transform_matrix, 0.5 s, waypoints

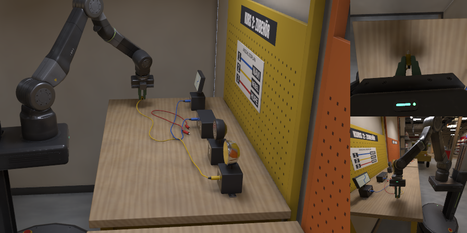R 541 330 52, 2 34 -94, 100 -6 0, 12. Base. Camera 252 -1690 744, 21 91 -37, 98 -22 1
matrix: 0.057 0.998 0.020 0.541 0.939 -0.061 0.340 0.330 0.340 -0.001 -0.940 0.052; gripper: 0.012
base: 0.000 0.000 0.000

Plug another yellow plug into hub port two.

matrix: 0.536 0.822 0.194 0.579 0.771 -0.570 0.284 0.208 0.344 -0.002 -0.939 0.073; gripper: 0.000
